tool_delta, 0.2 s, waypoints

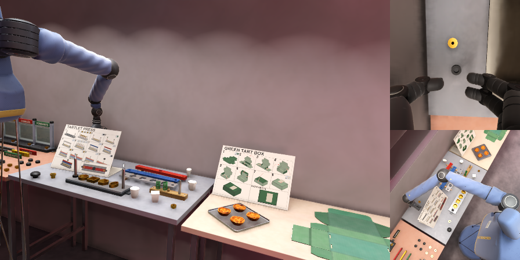R -684 528 2008, 0 100 -1, -37 -1 -93, 41, tips 0 -32 159, 15 31 160, -15 31 160. Base. Camera 1419, 1 17 99, 100 -7 0

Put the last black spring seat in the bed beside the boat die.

R501501531501500500500t500500500i500499500m500499500 B500500500
